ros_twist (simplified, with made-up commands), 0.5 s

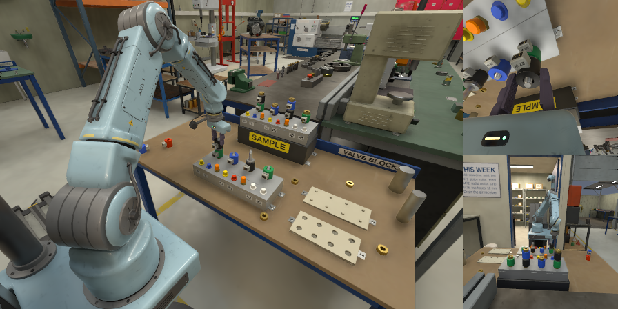R 579 179 141, 0 0 -100, 18 98 0, 38. Base. Camera -3 -343 572, 67 50 -55, 60 -80 0

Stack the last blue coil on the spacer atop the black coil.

twist: {linear: {x: 0.000, y: 0.005, z: 0.024}, angular: {x: 0.00, y: 0.00, z: 0.00}}
gripper: {position: 0.046}
cmd_vel: {linear: {x: 0.000, y: 0.000}, angular: {z: 0.000}}
